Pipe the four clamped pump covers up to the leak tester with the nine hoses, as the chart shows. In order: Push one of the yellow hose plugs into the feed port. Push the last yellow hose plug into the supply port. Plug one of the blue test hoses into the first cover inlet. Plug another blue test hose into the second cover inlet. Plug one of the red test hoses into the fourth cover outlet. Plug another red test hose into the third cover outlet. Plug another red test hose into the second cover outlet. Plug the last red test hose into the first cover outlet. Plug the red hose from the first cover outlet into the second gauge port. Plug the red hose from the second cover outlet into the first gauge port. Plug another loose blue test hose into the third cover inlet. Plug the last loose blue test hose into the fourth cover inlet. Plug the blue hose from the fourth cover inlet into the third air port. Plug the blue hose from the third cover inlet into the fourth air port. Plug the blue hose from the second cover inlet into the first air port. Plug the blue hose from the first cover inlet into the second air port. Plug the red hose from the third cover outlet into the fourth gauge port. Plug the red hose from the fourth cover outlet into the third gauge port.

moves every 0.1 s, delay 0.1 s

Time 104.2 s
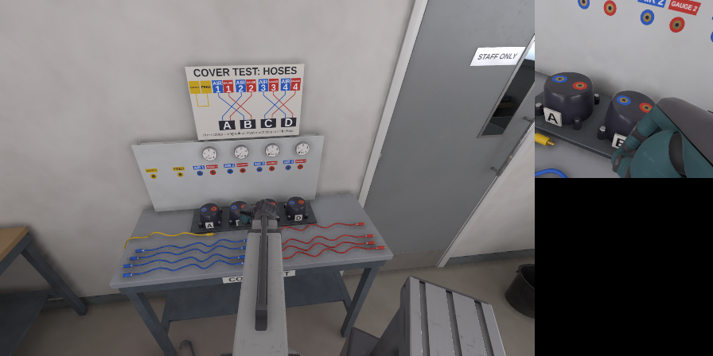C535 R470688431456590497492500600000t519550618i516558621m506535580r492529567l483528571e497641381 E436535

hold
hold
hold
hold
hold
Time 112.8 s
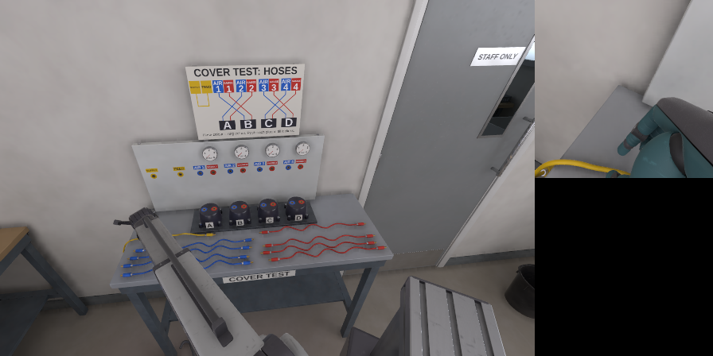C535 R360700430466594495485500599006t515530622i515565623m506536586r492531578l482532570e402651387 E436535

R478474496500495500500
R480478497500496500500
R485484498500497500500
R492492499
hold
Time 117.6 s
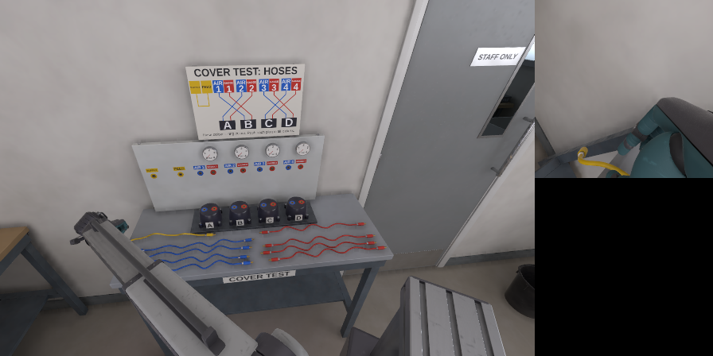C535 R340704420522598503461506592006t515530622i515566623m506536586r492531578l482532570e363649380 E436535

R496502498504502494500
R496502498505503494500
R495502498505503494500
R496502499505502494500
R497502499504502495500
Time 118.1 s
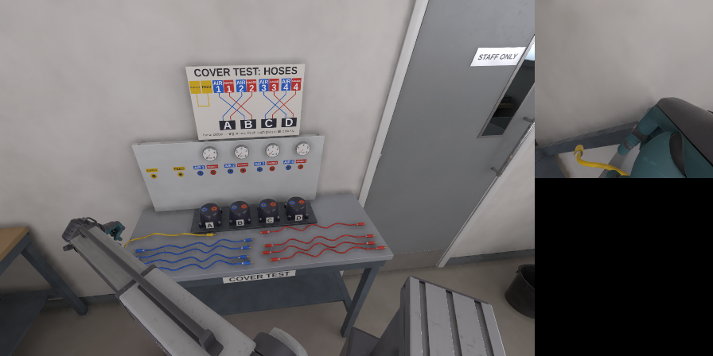C535 R338705420531595509465503594006t515530622i515566623m506536586r492531578l482532570e356652376 E436535

R498501499
R499500500501500499500
hold
hold
hold
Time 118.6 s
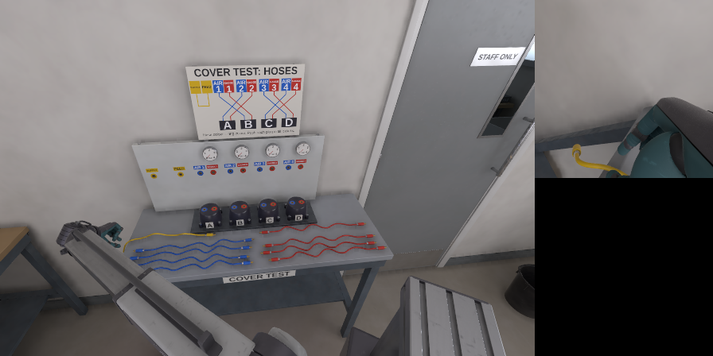C535 R338706419537592513467500594006t515530622i515566623m506536586r492531578l482532570e352654375 E436535

hold
R501500501
hold
R501500500
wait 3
R502505502
R504511503
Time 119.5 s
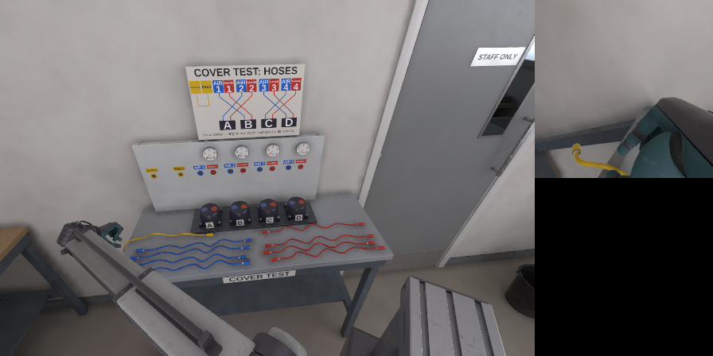C535 R338706419537592513467500594006t515530622i515566623m506536586r492531578l482532570e353654375 E436535

R505513503
R504513502
R504513502
R504512502
hold
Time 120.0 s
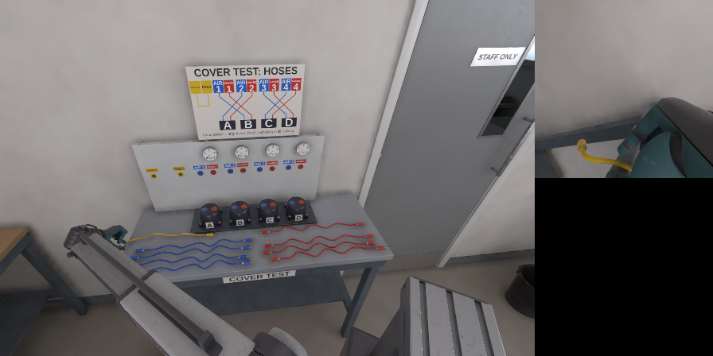C535 R340711420537592513467500594006t515530622i515566623m506536586r492531578l482532570e355659376 E436535

R501502501
hold
hold
Ri503496500
Ri503488498
Rt500510500i503489498
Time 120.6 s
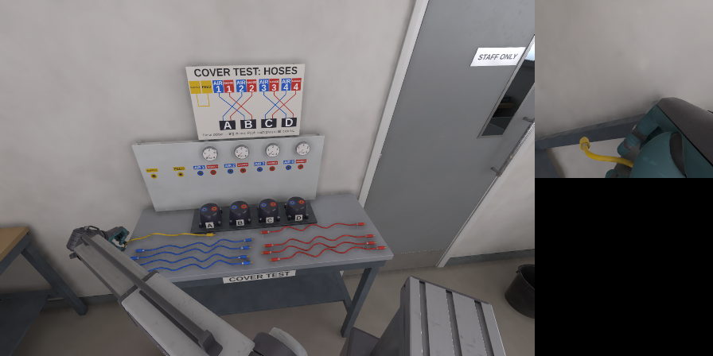C535 R341714421537592513467500594006t516530622i516565623m506536586r492531578l482532570e355661376 E436535

Rt502519496i502492498
Ri502498499
Ri502498499
Ri501493498
Ri501490497
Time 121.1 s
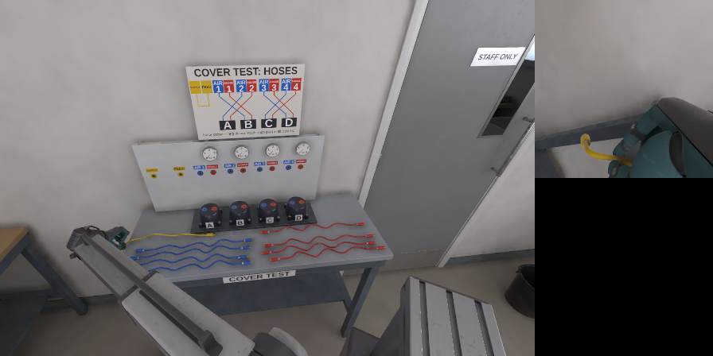C535 R341714421537592513467500594000t517540621i520557621m506536586r492531578l482532570e355661376 E436535

hold
Ri500493498
hold
hold
Ri500495498
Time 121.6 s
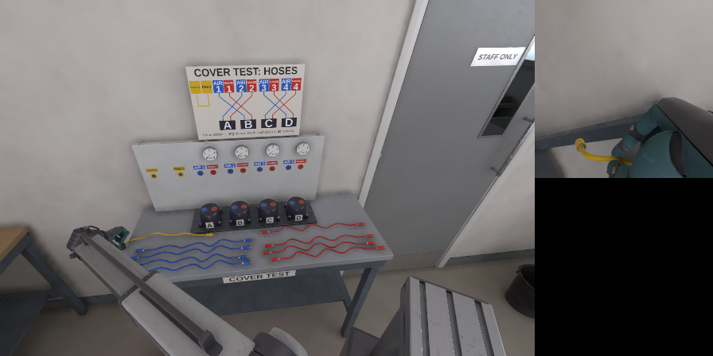C535 R341714421537592513467500594000t518540622i521556621m506536586r492531578l482532570e355661376 E436535

hold
hold
Ri499492497
Ri499490497
hold
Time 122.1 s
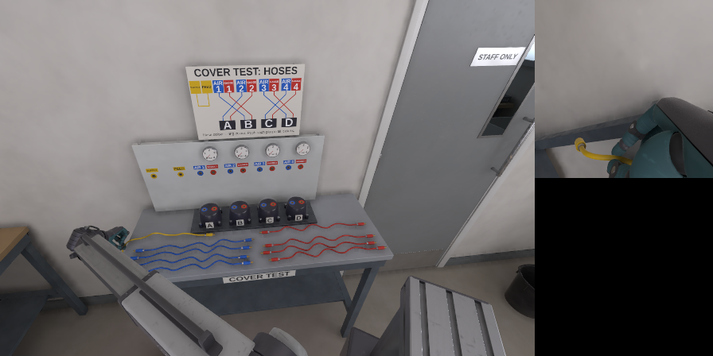C535 R341714421537592513467500594000t518541621i522557621m506536586r492531578l482532570e355661376 E436535

hold
Ri499494498
hold
R500498500i499495498
R500491500499501503500i500494498
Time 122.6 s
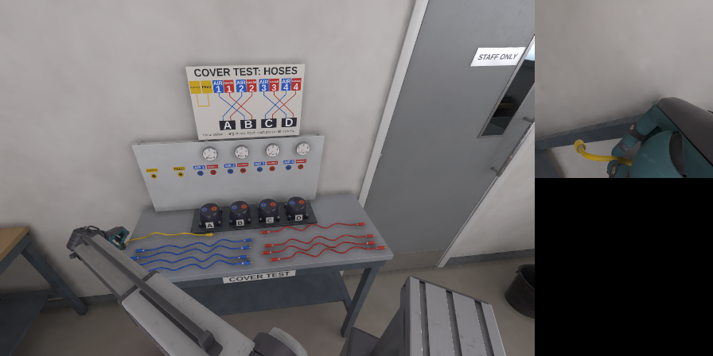C535 R341714421537592513467500594000t518540622i521556621m506536586r492531578l482532570e355661376 E436535

R500482501497501507500i500493498
R501477501496500508500i499492497
R502476501496500509500
R502476501497501509500i499494498
R502476501497501509500i500491497
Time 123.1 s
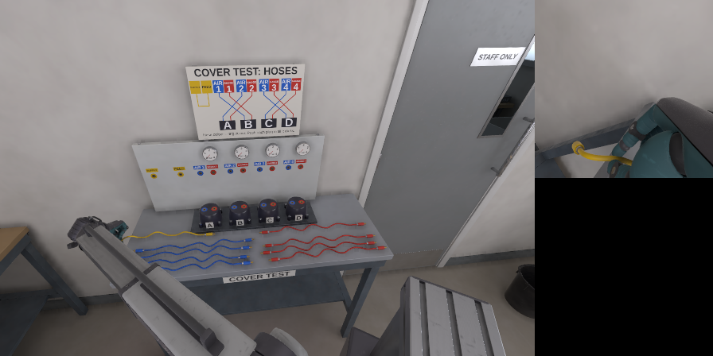C535 R341704421525597508468501595000t518540621i521557621m506536586r492531578l482532570e360651378 E436535

R504473501497501510500
R506469501496501511500i499492497
R509466501496501513500i499492497
R511464502496501513500
R514465502496501512500i499491497
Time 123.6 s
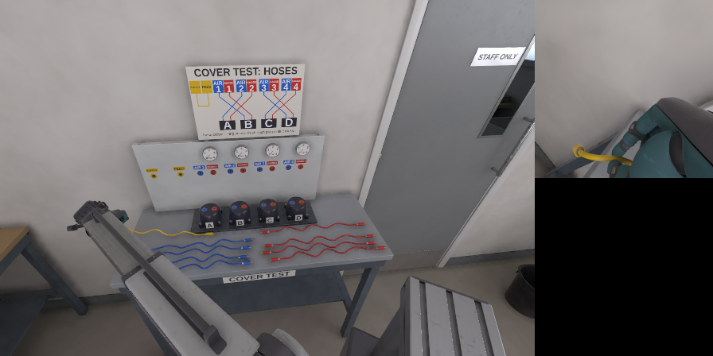C535 R342690421508600502469501595000t518540621i521556621m506536586r492531578l482532570e371637380 E436535

R516465502497501511500
R521464503497501509500
R525464504497501507500
R528463504497501506500i500492497
R529464504497501505500
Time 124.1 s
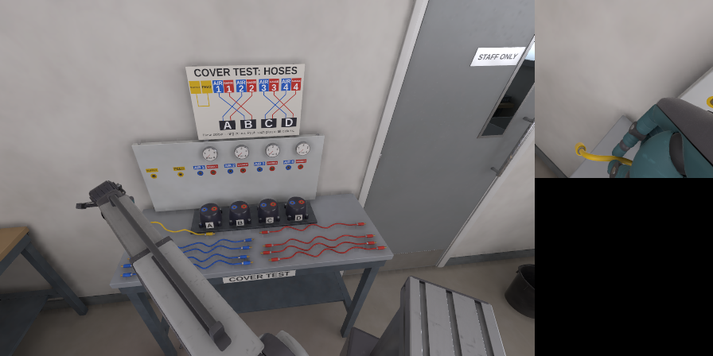C535 R352671422489599496471501596000t518540621i521556621m506536586r492531578l482532570e387622382 E436535

R531465504498500504500
R531465504498500505500i499491497
R533467504498500505500i499490496
R535470505498501504500
R536472505498501504500
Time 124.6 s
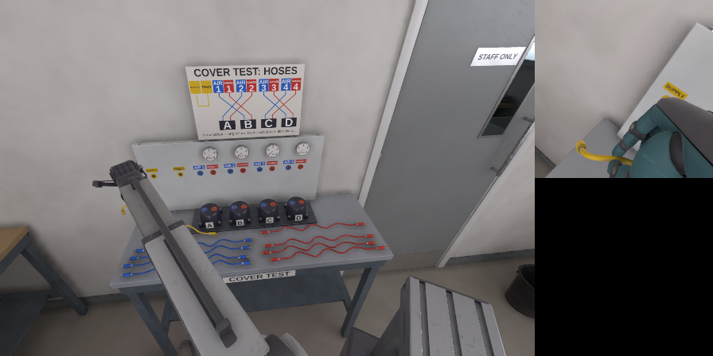C535 R369650424479597491471502596000t518540621i521557621m506536586r492531578l482532570e406606384 E436535

R537473505498501504500
R538474505499500504500i499489496
R538474505499500505500
R538475505499501505500
R538477505499501504500
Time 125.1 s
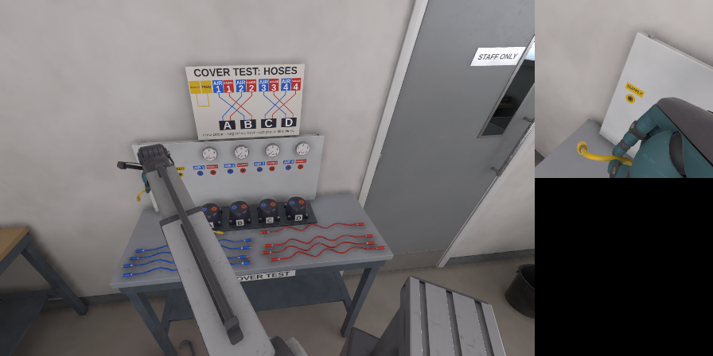C535 R389636427470595489472502596000t518541621i521557621m506536586r492531578l482532570e426596386 E436535

R536480504499501503500
R535484504499501503500
R534486505500501503500
R534487505500501503500
R534488504500501503500
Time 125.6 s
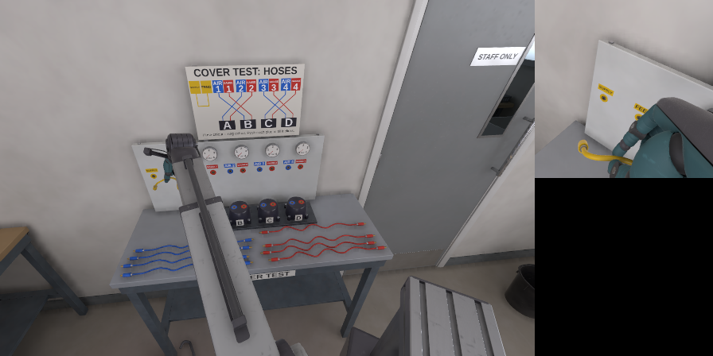C535 R408626429464593489474501597000t517541621i521557621m506536586r492531578l482532570e445589387 E436535

R533488504500501503500
R529490504500501502500
R522493503500501502500
R511496501
R503498501
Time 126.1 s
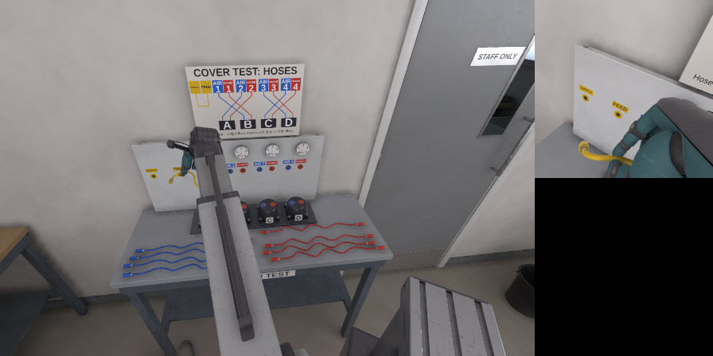C535 R422621431459591490475500597000t517541621i521557621m506536586r492531578l482532570e460585388 E436535

hold
hold
hold
hold
R498500500
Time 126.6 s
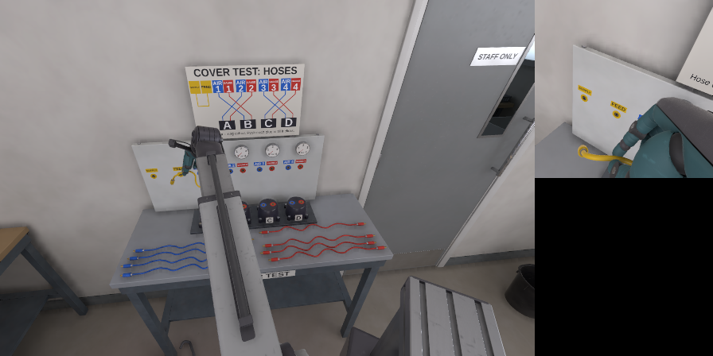C535 R424621431459591490476500597000t517541621i521557621m506536586r492531578l482532570e462585388 E436535

R497500499
hold
hold
hold
hold
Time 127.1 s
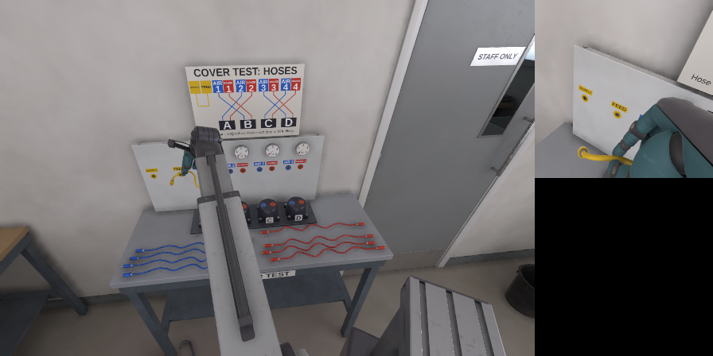C535 R423621431459591490476500597000t517541621i521557621m506536586r492531578l482532570e461585387 E436535

hold
hold
hold
hold
hold
hold
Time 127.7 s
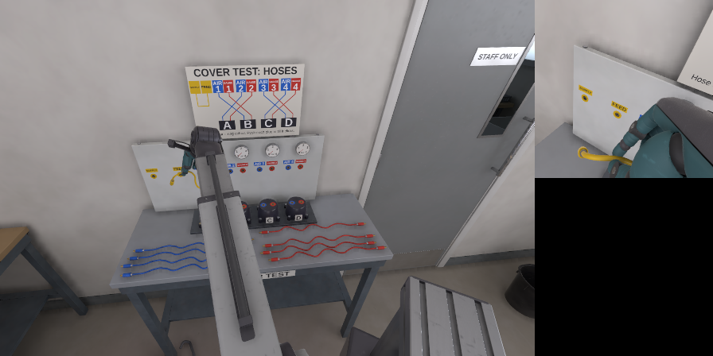C535 R423621431459591490476500597000t517541621i521557621m506536586r492531578l482532570e461585388 E436535

hold
hold
hold
hold
hold
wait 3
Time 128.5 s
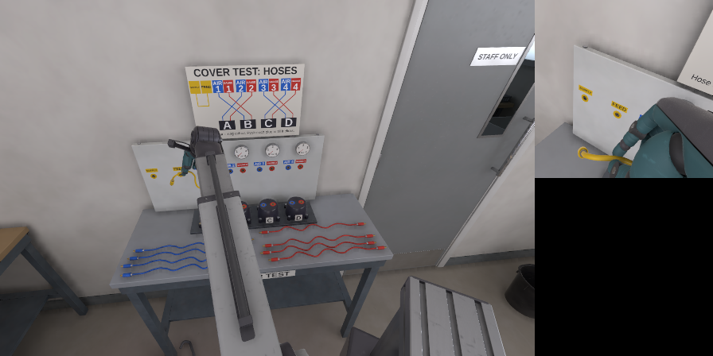C535 R423621431459591490476500597000t517541621i521557621m506536586r492531578l482532570e461585388 E436535

hold
hold
hold
hold
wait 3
R502492501499499499500
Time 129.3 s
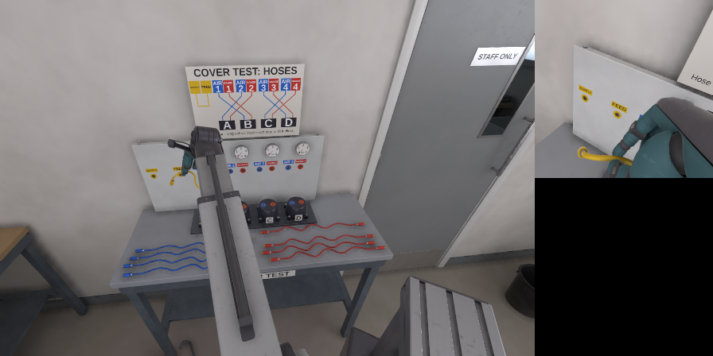C535 R423621431459591490476500597000t517541621i521557621m506536586r492531578l482532570e461585387 E436535

R505484502498499498500
R509479502497499497500
R513479502496499496500
R518483503494500496500
R522489504493500496500
